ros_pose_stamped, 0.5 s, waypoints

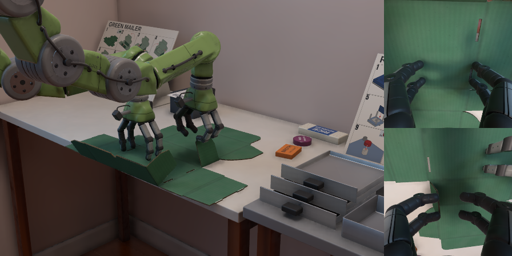R 622 -144 850, 0 10 -100, -2 100 10, 32, tips 18 -21 128, 18 27 131, -18 26 131, -18 -22 128. L 544 9 797, 0 -1 -100, -3 100 -1, 88, tips 19 51 147, 18 -52 147, -18 -53 146, -18 52 147. Base. Camera -406 -1137 1373, 67 66 -33, 70 -71 -1
right_pose: {position: {x: 0.6218, y: -0.1437, z: 0.8498}, orientation: {x: -0.012, y: 0.999, z: 0.048, w: 0.001}}
right_gripper: {position: 0.0320}
right_thumb: {thumb_x: 0.0184, thumb_y: -0.0213, thumb_z: 0.1285}
right_index: {index_x: 0.0184, index_y: 0.0268, index_z: 0.1307}
right_middle: {middle_x: -0.0184, middle_y: 0.0264, middle_z: 0.1306}
right_ring: {ring_x: -0.0184, ring_y: -0.0217, ring_z: 0.1283}
left_pose: {position: {x: 0.5439, y: 0.0089, z: 0.7968}, orientation: {x: -0.013, y: 1.000, z: -0.003, w: 0.000}}
left_gripper: {position: 0.0876}
left_thumb: {thumb_x: 0.0185, thumb_y: 0.0512, thumb_z: 0.1468}
left_index: {index_x: 0.0184, index_y: -0.0525, index_z: 0.1465}
left_middle: {middle_x: -0.0184, middle_y: -0.0528, middle_z: 0.1465}
left_ring: {ring_x: -0.0184, ring_y: 0.0516, ring_z: 0.1466}
base: {forward: 0.0000, left: 0.0000, turn_left: 0.000}

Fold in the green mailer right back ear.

right_pose: {position: {x: 0.6217, y: -0.1031, z: 0.7991}, orientation: {x: -0.012, y: 0.999, z: 0.052, w: -0.001}}
right_gripper: {position: 0.0373}
right_thumb: {thumb_x: 0.0184, thumb_y: -0.0267, thumb_z: 0.1312}
right_index: {index_x: 0.0184, index_y: 0.0269, index_z: 0.1308}
right_ring: {ring_x: -0.0184, ring_y: -0.0261, ring_z: 0.1318}
left_pose: {position: {x: 0.5409, y: 0.0105, z: 0.7814}, orientation: {x: -0.014, y: 1.000, z: 0.000, w: 0.001}}
left_gripper: {position: 0.0966}
left_thumb: {thumb_x: 0.0185, thumb_y: 0.0521, thumb_z: 0.1468}
left_index: {index_x: 0.0184, index_y: -0.0599, index_z: 0.1466}
left_middle: {middle_x: -0.0184, middle_y: -0.0514, middle_z: 0.1466}
left_ring: {ring_x: -0.0184, ring_y: 0.0503, ring_z: 0.1474}
